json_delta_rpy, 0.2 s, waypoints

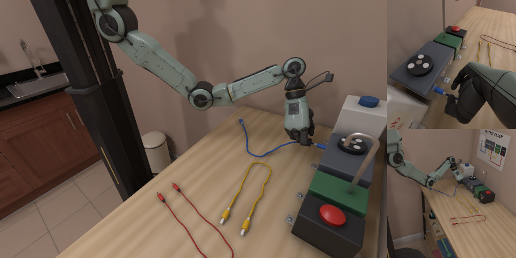R 787 -16 70, 48 14 -86, -29 -90 -31, 7, tips 21 38 129, 24 74 131, 8 54 83, -14 51 74. Base. Camera 580 -653 520, -30 77 -56, 95 30 -9

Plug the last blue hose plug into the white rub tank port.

{"arm": {"position": {"x": -18.6, "y": 11.8, "z": -0.5}, "rotation": {"roll": -1.5, "pitch": 0.1, "yaw": 9.0}, "thumb": {"thumb_x": 0.7, "thumb_y": -0.2, "thumb_z": 0.5}, "index": {"index_x": 0.1, "index_y": 0.0, "index_z": 0.2}, "middle": {"middle_x": 0.0, "middle_y": -1.1, "middle_z": 5.6}, "ring": {"ring_x": 0.0, "ring_y": -1.6, "ring_z": 5.1}}}
